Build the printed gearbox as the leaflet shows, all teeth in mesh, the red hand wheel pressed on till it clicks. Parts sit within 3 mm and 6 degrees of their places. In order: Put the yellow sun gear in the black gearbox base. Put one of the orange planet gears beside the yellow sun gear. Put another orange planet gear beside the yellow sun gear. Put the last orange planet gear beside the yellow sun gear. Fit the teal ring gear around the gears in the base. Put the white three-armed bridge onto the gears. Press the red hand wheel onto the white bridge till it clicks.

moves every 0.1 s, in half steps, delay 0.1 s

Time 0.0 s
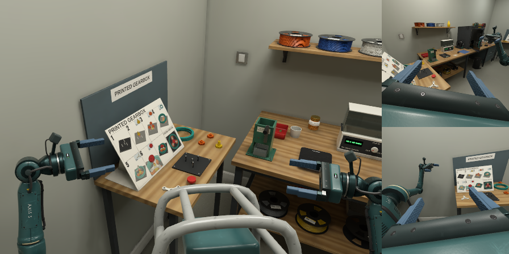C528 R569627413406507534534490594110e626687354 L438628437587507548545524414110e393692379

hold
R500496500 L500496500
R500484500e500484500 L500484500e500484500
R500470500e500468500 L500470500e500470500
R501456498e499458502 L500456500e498456499
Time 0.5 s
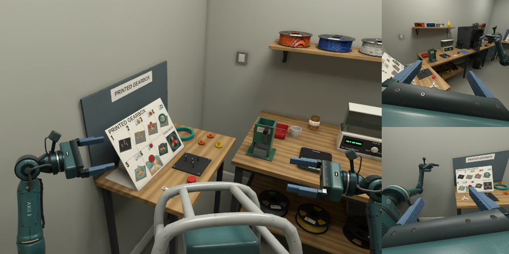C528 R569623413406507534534490594110e626683354 L438625437587507548545524414110e393688379

R500450500e501452504 L500450500e496450501
R500454500e501454503 L500454500e497454501
R500460500e500460500 L500460500e500460500
R500462500e500462500 L500462500e502462501
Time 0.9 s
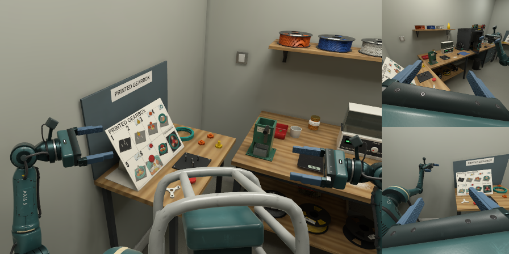C528 R570613413406507534534490594110e626673354 L438615437587507548545524414110e392678379

R500462500e500462500 L500462500e502464501
R500462500e500462500 L500462500e500462500
R500462500e500462500 L500462500e500462500
R500464500e500462500 L500462500e500462500
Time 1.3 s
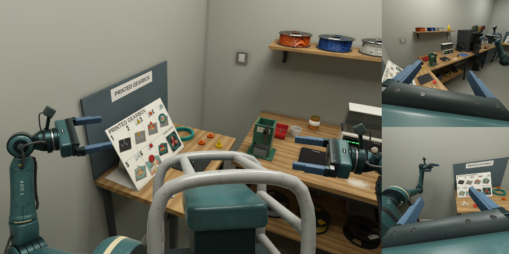C528 R570605413406507534534490594110e626665354 L438606437587507548545524414110e393670379

R500466500e501464498 L500464500e503464499
R500474500e500470494 L500474500e507472498
R500486500 L500488500
hold
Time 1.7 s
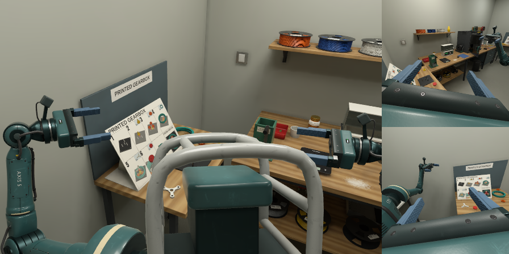C528 R569599413406507534534490594110e626659354 L438601437587507548545525414110e393664379

hold
hold
hold
R483516507496504499500
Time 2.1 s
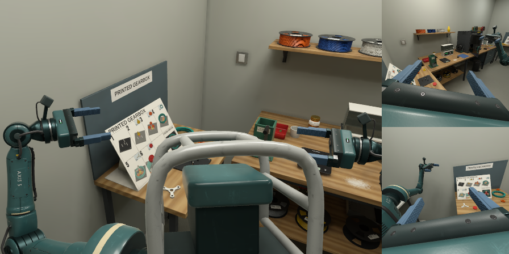C528 R570600413406507534534490594110e626659354 L438601437587507548545524414110e393664379

R468536515493508496500
R468554527486516491500
R477562537480524489500
R487564538478528489500
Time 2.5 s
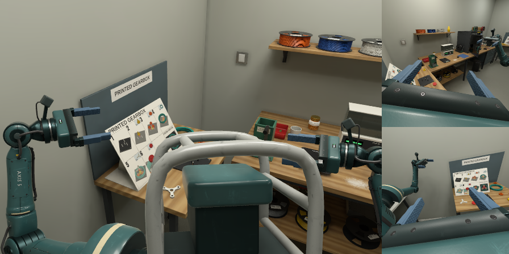C528 R563610419411515544544497590110e627661351 L438601437587507548545524414110e393664379

R496562537477528488500
R502562532477528486500
R503562528477526486500
R505564525477526486500
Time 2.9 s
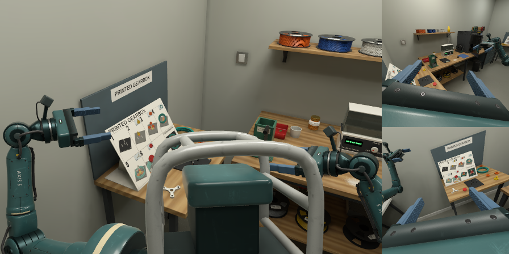C528 R563624426424532556561507579110e630660348 L438601437587507548545524414110e393664379

R506564521477528486500
R510562516477528488500
R513560513477528488500
R514562509477528486500
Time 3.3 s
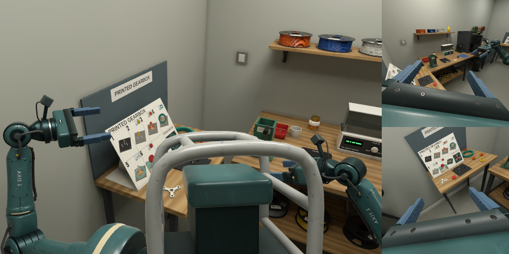C528 R565637430440549563577512563110e631658347 L438601437587507548545524414110e393664379

R513560504477526486500
R515560501477526486500
R516558497477528488500
R517558493477528488500
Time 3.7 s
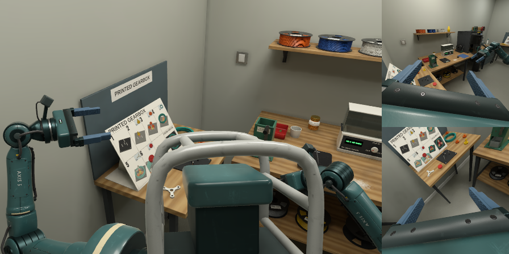C528 R568650430459565564589513543110e631656347 L438601437587507548545524414110e393664379

R516556489477526486500
R516554484477526486500
R515550480477528488500
R516550476477528488500
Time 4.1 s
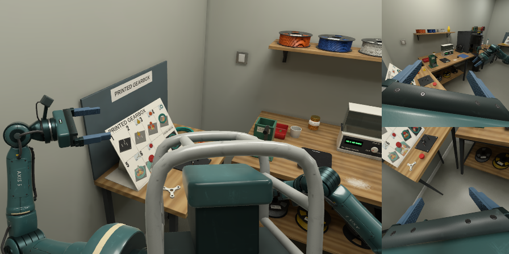C528 R571662427478579558597510522110e630656349 L438601437587507548545524414110e393664379

R513548473477526486500
R507548471477526486500
R499548470478524489500
R487542475484518491500
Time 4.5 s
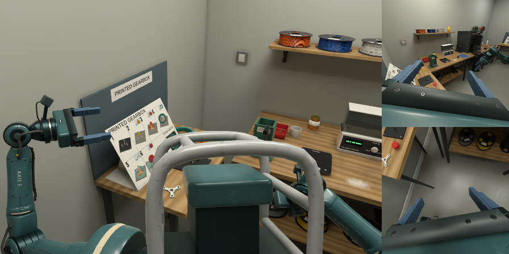C528 R573674420498589545600502500110e628656352 L438601437587507548545524414110e393664379

R478532484489512494500
R481518494
hold
hold
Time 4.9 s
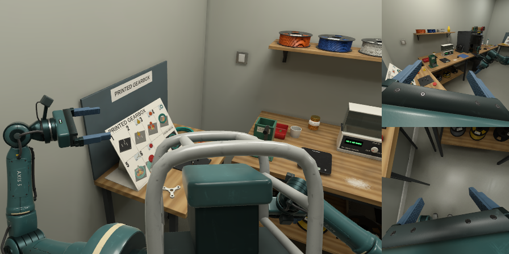C528 R570677419501590543600500497110e626658355 L438601437587507548545524414110e393664379

hold
hold
Re509478499
Re518454496
Re521442492
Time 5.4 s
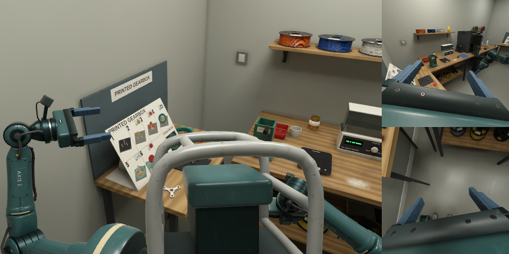C528 R570677419501590543600500497110e628653355 L438601437587507548545524414110e393664379

Re517442493
Re515442492
Re511444493
Re508442494
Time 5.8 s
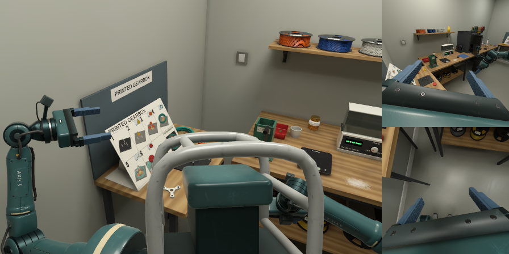C528 R570677419501590543600500497110e631641354 L438601437587507548545524414110e393664379

hold
hold
Re499494502
hold
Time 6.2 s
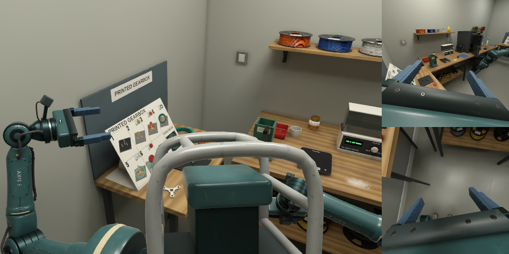C528 R570677419501591542600500497110e631636353 L438601437587507548545524414110e393664379

hold
hold
B501499501
B503497504
B505495509
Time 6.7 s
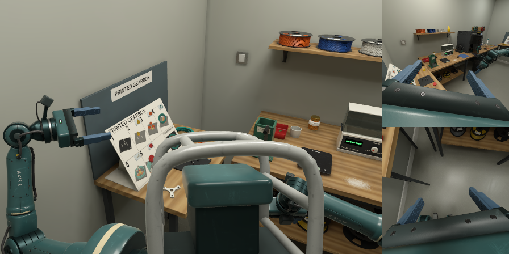C528 R570677419501591542600500497110e632635354 L438601437587507548545524414110e394664378

B507492513
B509489516
B512487519
B514485523
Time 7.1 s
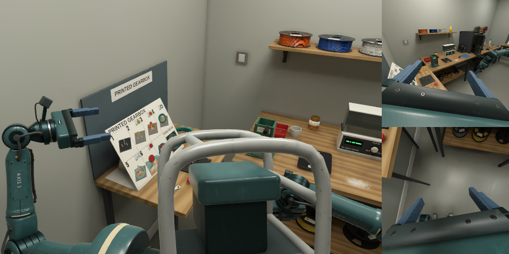C528 R570677424500591542600500501110e635635362 L437601436585507552549524416110e396664375

B516482527
B518480530
B521478533
B523477537
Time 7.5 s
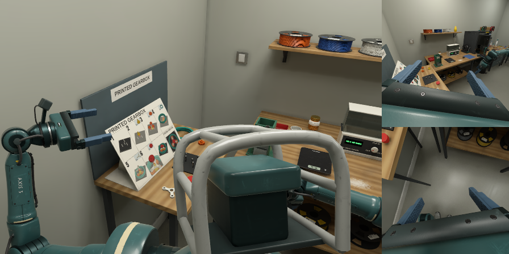C528 R571677435495591542599500511110e640635378 L437601434580507560557524421110e401664370

B524475540
B526473543
B528471545
B529469547
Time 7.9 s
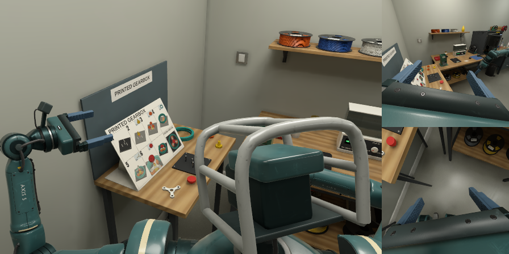C528 R569677447491591541598500521110e645635403 L437601432573507568565524428110e409664364

B531468550
B532467552
B533466554
B534465556
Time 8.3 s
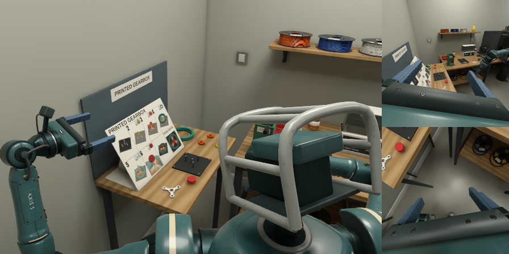C528 R565677467484591539593500538110e648635432 L437601429560507580576524440110e420664358

B536464557
B537463558
B537462559
B537462560
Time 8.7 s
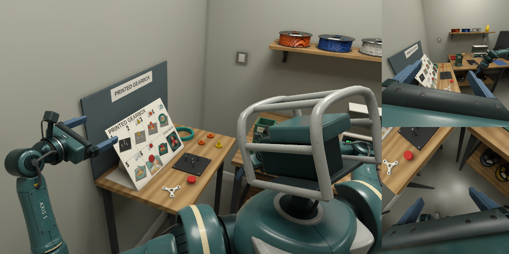C528 R558677483478591536586500552110e645635466 L438601427547507588585524453110e434664353

B538462561
B538462561
B538462561
B538462561
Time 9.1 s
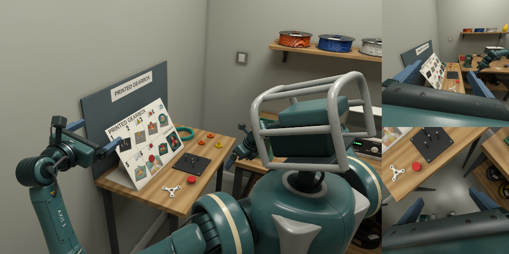C528 R545677503471591531573500568110e635635500 L439601423528507596593524471110e448664350

B538462560
B537462559
B536463558
B535463558
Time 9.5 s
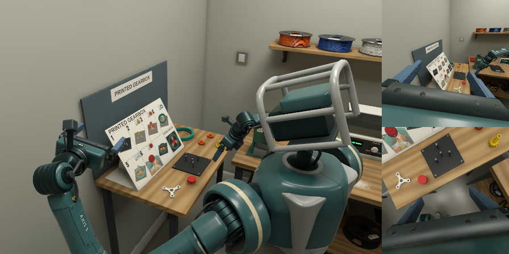C528 R533677517467591526562500579110e620635531 L440601421513507599596524486110e463664351

B535464556
B534465555
B533467553
B531468551
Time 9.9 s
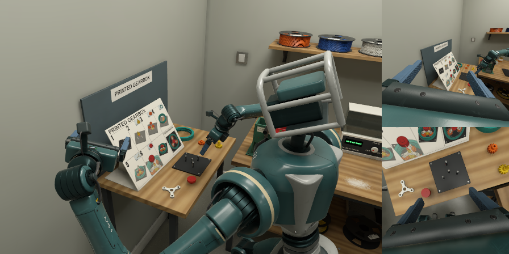C528 R515677530462591519546500589110e601635557 L443601418494507600597524504110e476664353

B530469548
B528471546
B527472543
B525474540
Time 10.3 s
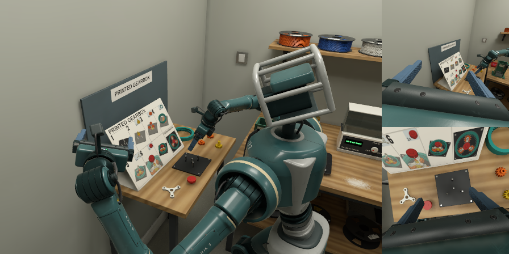C528 R503677537460591514534500594110e582635576 L444601417482507598596524516110e487664357

B523476537
B520478535
B519480532
B517482528
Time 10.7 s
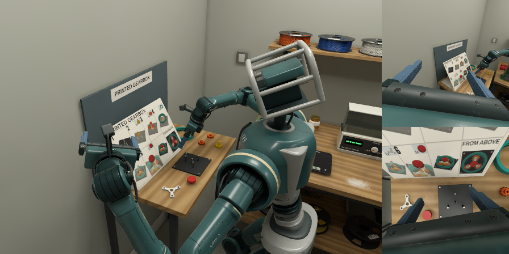C528 R490677541459591510523500597110e566635589 L446601415470507595593524528110e495664360

B515484524
B512486520
B510489517
B508491514
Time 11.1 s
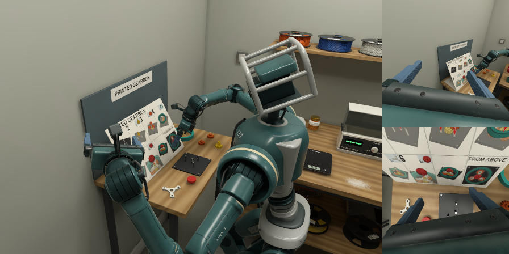C528 R483677544458591507517500599110e556635596 L447601415464507593591524534110e499664363

B506494510
B503496506
hold
hold
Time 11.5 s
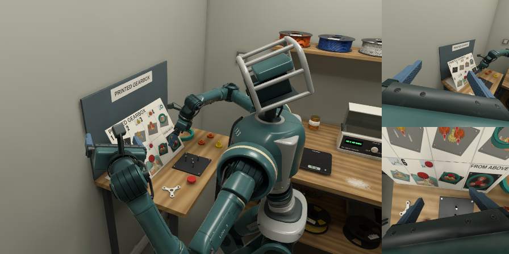C528 R480677544458591506514500599110e552635598 L448601415462507592590524535110e501664364

hold
hold
R503500503500500500460
R518502514500502500460
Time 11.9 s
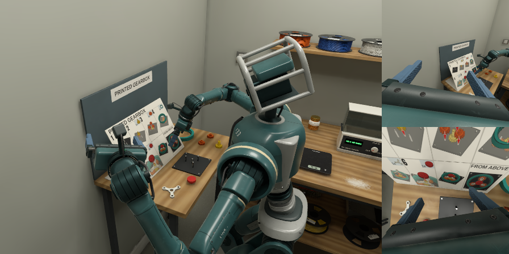C528 R481677544458591506515500599105e553635598 L448601415462507592590524535110e501664364

R539506528500504500460
R561512545499510497460
R576514557497516495467
R585516562496522492500
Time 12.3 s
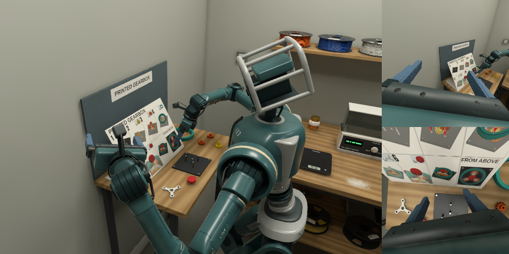C528 R490679551459591508520500598073e566637603 L448601415462507592590524535110e501664364

R588516565496524492500
R589516563498526493500
R589516561498526493500
R588514560499524491500
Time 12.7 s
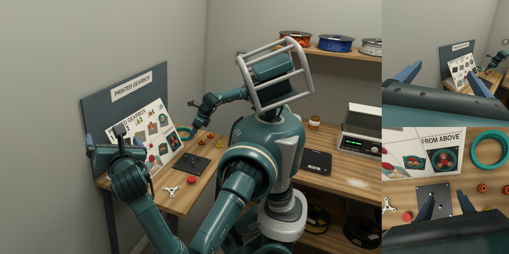C528 R509682565465593513537501593054e589637606 L448601415462507592590524535110e501664364

R589516561497524491500
R590520559496526492500
R588524558498524493500
R581534554498518493500
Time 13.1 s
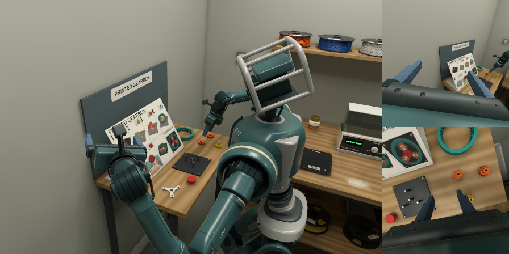C528 R528686578473595516554501584054e614635601 L448601415462507592590524535110e501664364

R571544547499512496500
R547548530501506498500
R522544516e525502489
R506526506
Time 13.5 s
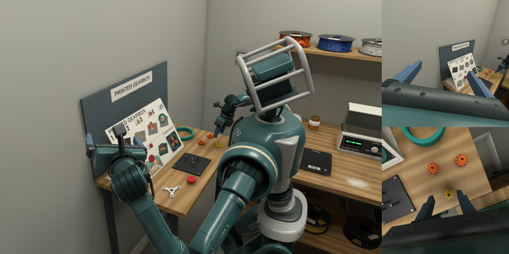C528 R541695586477596517560500580054e626633595 L448601415462507592590524535110e501664364

hold
R501500498
hold
R500502500500500500476
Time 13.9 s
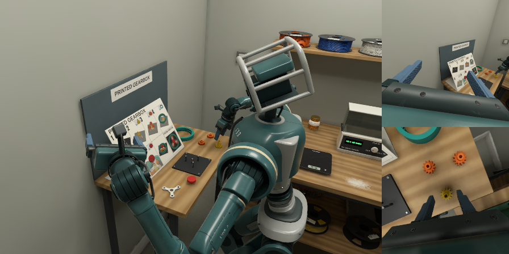C528 R541697587477596517560500580054e626634595 L448601415462507592590524535110e501664364

R497516501
R496530501
R497536501
R500534500
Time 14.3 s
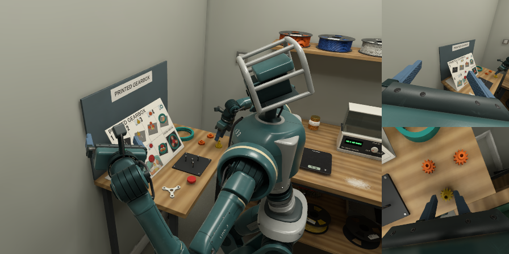C528 R541702587477596517560500580031e625634596 L448601415462507592590524535110e501664364

R500524500
R500516500
hold
R500502500
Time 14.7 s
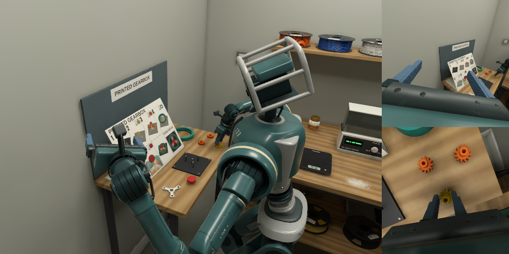C528 R541707587477596517560500580030e624634597 L448601415462507592590524535110e501664364

hold
R500500500500502500470
hold
hold
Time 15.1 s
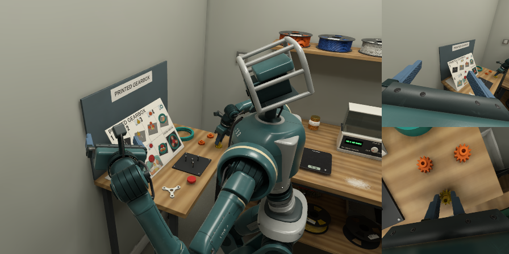C528 R541707587477596518561500579017e624634597 L448601415462507592590524535110e501664364

hold
hold
hold
R500486500
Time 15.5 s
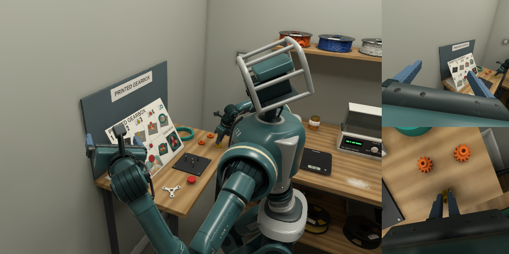C528 R541706587477596518561500579013e624634597 L448601415462507592590524535110e501664364

R500462500498498499500
R492438491500494500500
R478422476500488500500
R457432457500480500500
